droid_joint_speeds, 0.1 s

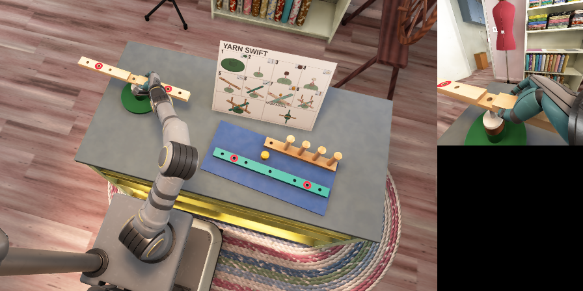R joints 25 46 47 100 -34 -7 52, 596 228 141, 10 74 -66, 100 -8 6, 17, tips 13 21 104, 12 62 105, 5 38 52. Torso joints 491. Base. Camera 44 -230 1184, 34 10 -94, 27 -96 0

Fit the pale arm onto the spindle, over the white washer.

[-0.26, -0.12, -0.35, 0.01, -0.39, -0.11, 0.52, 0.98, 0.000, 0.000, 0.000, 0.000, 0.000, 0.000, 0.000, 0.000, 0.000, -0.004, 0.000, 0.000, 0.00]
